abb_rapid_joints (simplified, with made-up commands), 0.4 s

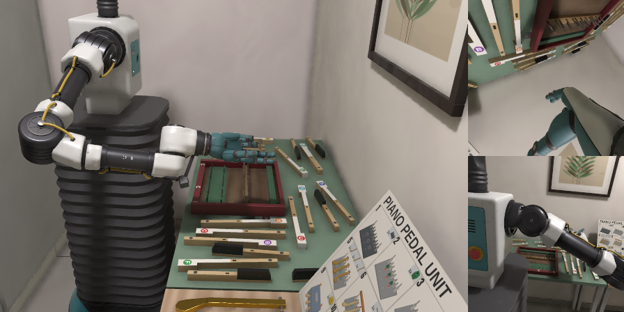R joints -19 66 108 -62 -5 7, 507 -384 239, 93 -34 13, 37 81 -46, 96, tips 15 -12 123, 23 106 124, 6 106 125, -10 40 66, -21 39 60. Torso joints 353. Base. Camera 505 -1317 665, -7 91 -42, 100 8 2
MoveAbsJ [-18.5,65.7,107.5,-61.9,-4.6,6.5], v10, fine, tool0;
g_MoveTo 96.0;
Set_thumb [15.1,-12.3,123.0];
Set_index [23.2,105.6,124.3];
Set_middle [6.1,106.3,125.3];
Set_ring [-9.8,40.1,66.3];
Set_little [-21.5,38.5,59.9];
Set_torso [353.4];
Set_base [0.0,0.0,0.0];

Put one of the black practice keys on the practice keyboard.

MoveAbsJ [-17.7,60.8,107.1,-40.7,-29.6,31.0], v300, fine, tool0;
Set_thumb [14.9,-12.0,123.1];
Set_index [22.6,105.6,124.2];
Set_middle [5.5,106.3,125.3];
Set_ring [-9.8,40.2,66.2];
Set_little [-21.3,38.5,59.8];
